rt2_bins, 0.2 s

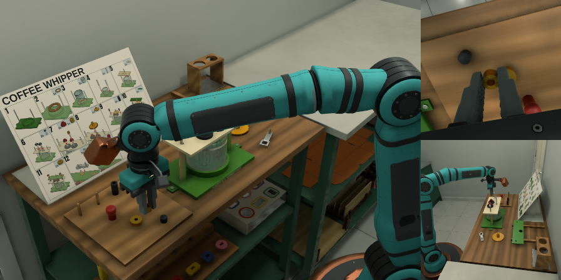R 406 589 75, 0 1 -100, -20 98 1, 17. Base. Camera -349 951 847, 66 -48 -58, -58 -81 0

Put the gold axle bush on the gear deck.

0 141 104 155 128 128 128 235 128 128 128
